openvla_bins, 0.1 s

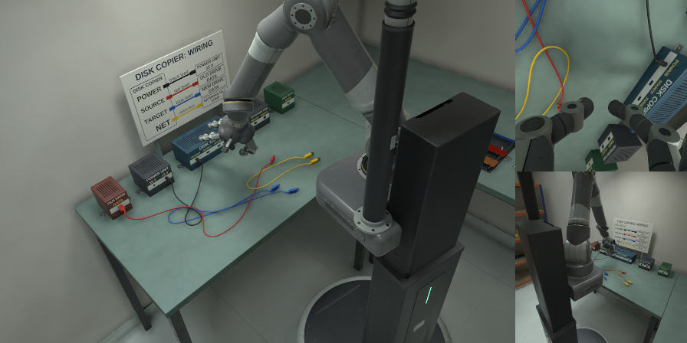R -70 -80 1504, -5 44 90, -89 -43 16, 18, tips 0 -22 176, 30 124 158, 0 20 178, -30 123 158. Base. Camera 1082, -9 -74 -67

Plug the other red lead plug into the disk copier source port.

144 128 139 131 140 122 31 128 128 128 128 128 128 128 128 128 128 128 128 128 128 128
